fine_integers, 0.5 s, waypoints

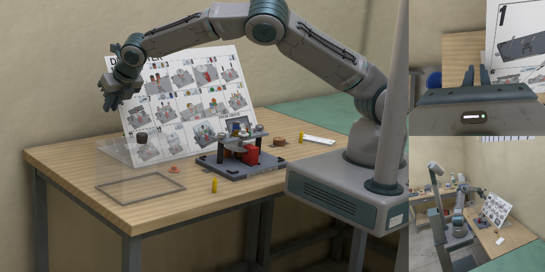R 626 460 162, 58 0 -82, 0 -100 0, 13. Base. Camera -814 1323 631, 73 -61 -31, -63 -77 5
62627,46025,16180,29915,46,9498,1316,0,0,0

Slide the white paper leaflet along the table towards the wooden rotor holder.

62655,37466,16180,29893,26,9471,1338,0,0,1
